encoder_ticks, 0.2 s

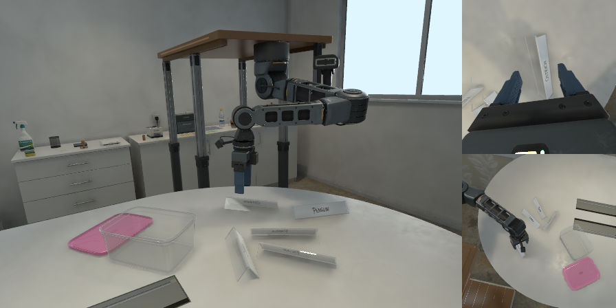R joints -7 80 97 122 -79 -87 -156, 576 -332 80, -3 -3 -100, -65 76 0, 70. Torso joints 432. Camera 1331 -799 408, -84 48 -24, 50 86 -4
1964,2958,3154,3441,1153,1056,270,70,432

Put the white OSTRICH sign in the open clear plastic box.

1953,2949,3167,3435,1167,1062,284,72,432
